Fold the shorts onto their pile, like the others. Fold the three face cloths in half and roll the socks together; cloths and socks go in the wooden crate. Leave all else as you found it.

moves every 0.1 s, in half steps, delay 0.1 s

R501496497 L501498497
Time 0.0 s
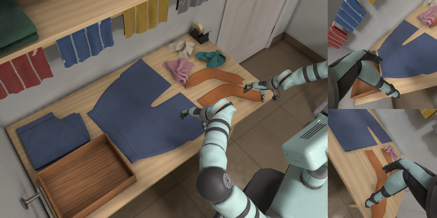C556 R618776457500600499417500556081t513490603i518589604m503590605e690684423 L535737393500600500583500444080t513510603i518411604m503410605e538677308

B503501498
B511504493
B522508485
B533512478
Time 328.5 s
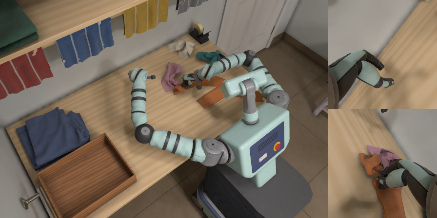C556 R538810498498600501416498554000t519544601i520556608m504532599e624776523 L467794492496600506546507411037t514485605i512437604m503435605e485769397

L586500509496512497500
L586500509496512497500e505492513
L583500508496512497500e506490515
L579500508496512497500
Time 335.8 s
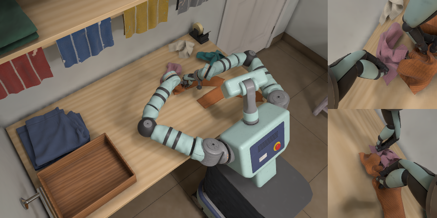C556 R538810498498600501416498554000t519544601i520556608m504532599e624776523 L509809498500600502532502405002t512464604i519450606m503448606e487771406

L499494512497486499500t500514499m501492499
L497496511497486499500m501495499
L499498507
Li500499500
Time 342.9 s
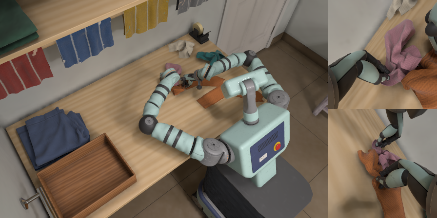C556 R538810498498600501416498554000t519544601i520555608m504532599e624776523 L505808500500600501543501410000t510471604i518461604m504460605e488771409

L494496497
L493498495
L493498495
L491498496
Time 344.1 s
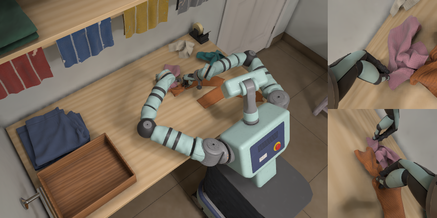C556 R538810498498600501416498554000t519544601i520555608m504532599e624776523 L500807497500600501543501410000t510471604i518461604m504460605e487771404

L493498495
L491498496
L490498494
L492498493
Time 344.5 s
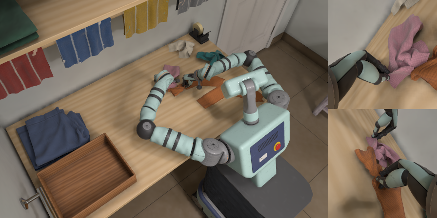C556 R538810498498600501416498554000t519544601i520555608m504532599e624776523 L497807496500600501543501410000t510471604i518461604m504460605e486771403

L493498495
L491498496
L491498496
L491498496
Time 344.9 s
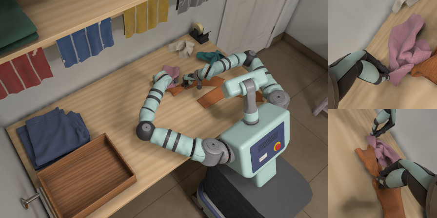C556 R538810498498600501416498554000t519544601i520555608m504532599e624776523 L495807494500600501543501410000t510471604i518461604m504460605e486771401

L491498496
L492498493
L492498493
L491498496
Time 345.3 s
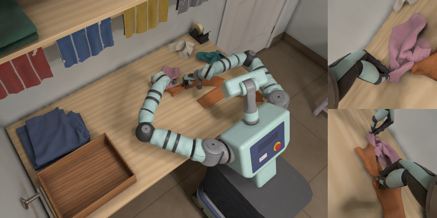C556 R538810498498600501416498554000t519544601i520555608m504532599e624776523 L493807493500600501543501410000t510471604i518461604m504460605e485771399

L491498496
L490500494
L490500494
L490498494
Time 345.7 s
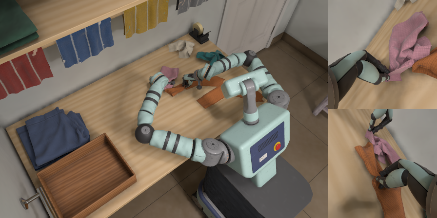C556 R538810498498600501416498554000t519544601i520555608m504532599e624776523 L491807492500600501543501410000t511471604i518461604m504460605e485771398

L491498496
L491498496
L490498494
L489500492
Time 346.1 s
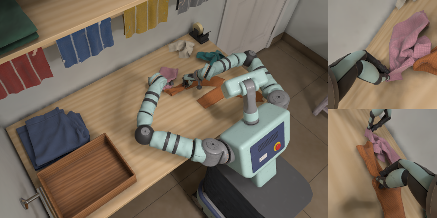C556 R538810498498600501416498554000t519544601i520555608m504532599e624776523 L489807490500600501543501410000t511471604i518461604m504460605e484771396

L487500493
L487498493
L487498493
L487498493
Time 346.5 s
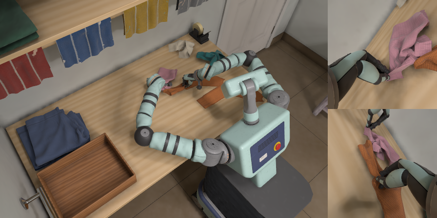C556 R538810498498600500416498554000t519544601i520555608m504532599e624776522 L487807489500600501543501410000t511471604i518461604m504460605e484771394

L486498494
L486498494
L485498492m501511494
L484498490
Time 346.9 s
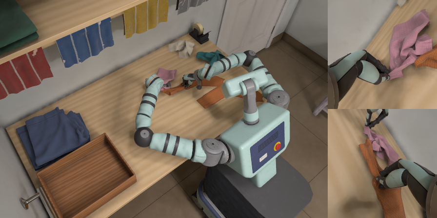C556 R538810498498600500416498554000t519544601i520555608m504532599e623776522 L486807488500600501543501410000t511471604i518461604m504460604e484771393

L482498491
L500498500500500500500
L504498503
hold
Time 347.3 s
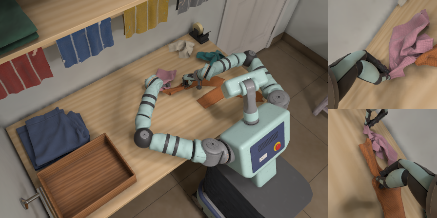C556 R538810498498600500416498554000t519544601i520555608m504532599e623776522 L486807488501600502543501410000t512472605i518461604m504463603e484771392

hold
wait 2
R504500500 L494488501499498503500
R504482500 L496478500
R506464499500500496500 L497468499499500503500
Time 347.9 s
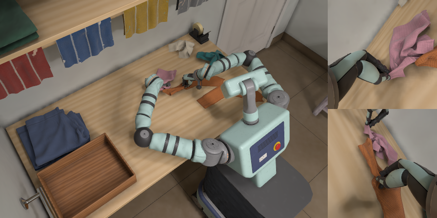C556 R538810498499600500416499554000t519544601i520555608m504532599e623776522 L485806488500600501543501410000t512472605i518461604m504464603e484771393

R508450498500500496500 L498460496
R508444498 L499454494502500504500
R507442501498498496500 L498448496505500504500
R505432502494498497500 L494438497512500505500
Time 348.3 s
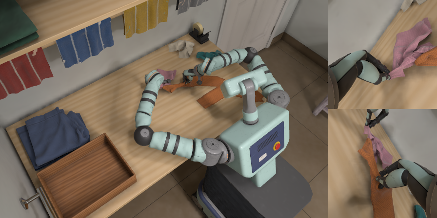C556 R538799498501600500416501554000t519544601i520555608m504532600e623769521 L485797488499600502543503410000t512472605i518461604m504464603e484768393

R504422503489500497500 L493428495519500506500
R505420502487500496500 L491422491523500506500t506463481
R505426502487500496500 L489424492525500505500
R506448503487500496500 L490446494526500507500
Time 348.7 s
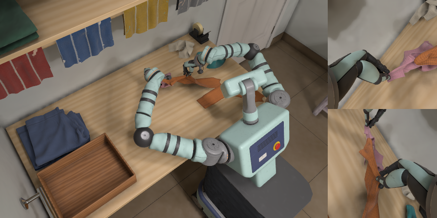C556 R538783498504600491416508553000t519544601i520556608m504532600e622760519 L484782487495598517543518411000t512472605i518461604m504464603e485764389

R506470503483500498500 L490470494529498508500
R505486506480500497500 L490488494531498508500
R504494503477500494500 L499496494533500507500t506471483i496519488
R503498501477500494500 L502498495531500507500
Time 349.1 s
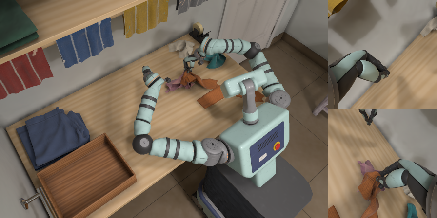C556 R538778499507597477416518552000t519544601i520555608m504532600e622757518 L482776487490592539542539418000t511464603i518464603m504464603e484765381

R501498502478500496500 L503498496530502505500
R501498502480500497500 L503500496528502506500t505479490i498510495m500503498
R503498501482500496500 L503502496525500505500
R503498501483500498500 L503500496522500504500t504482491i498509495m501503498
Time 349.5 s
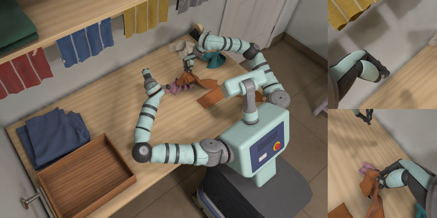C556 R538778498510592462417529548000t519544601i520555608m504532600e622759518 L482776487486580558539558429000t511463603i518464603m503463603e484769373

R503498501486500498500 L504500498518500504500t504486494i499507497m501502499
L504498500511500503500t503488494i499506497m501501499
R503500501 Lt502490495i501505497m500501499
Lt502499499i502500500m500499500
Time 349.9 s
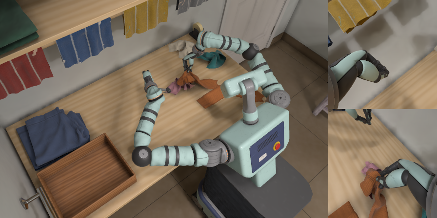C556 R538778498511588454417534545000t519544601i519555608m504531599e622760519 L482776487485573566538566436000t510462602i518462604m503460604e483772370

Lt500503500i500497501m499498501
Li499497501
Lt500502500
L504496498
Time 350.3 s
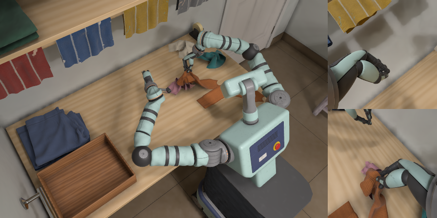C556 R538778499511588454417534545000t519544601i519555608m504531599e622760519 L482776487485573566538566436000t511465602i519460605m502459605e483772370

R504498498
hold
Lt501500500
Lm501501500
Lt501499500
Li499501500
L504498500497500499500t501501501i499500501m500499500
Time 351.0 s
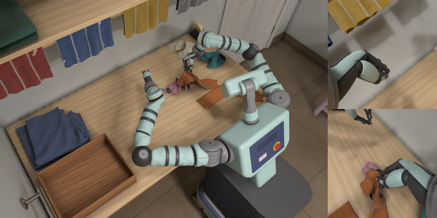C556 R538778498511588454417534545000t519544601i519555608m504531599e622760519 L482776487485573566538566436000t511465602i519459605m503459605e483772370

L512502501488504499500t500510502i501491502m499490501
L519508501482506500500t501522502i501478502m499475502
L524512503479506499500t501526501i501473501m500474500
L529514503474506498500i500479499m501483499e499486528
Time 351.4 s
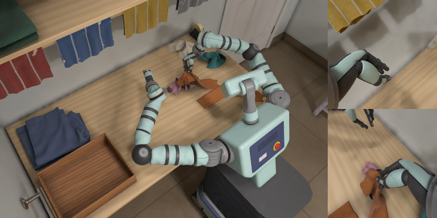C556 R538778498511588454417534545000t519544601i519555608m504531599e622760519 L485778487487579559536560428021t512479605i520447608m502443607e483771372

L531518504470506498500i498486498m501490498
L534520505470508498500t501504500m501495499
L537522506468508499500
L541526506466508500500
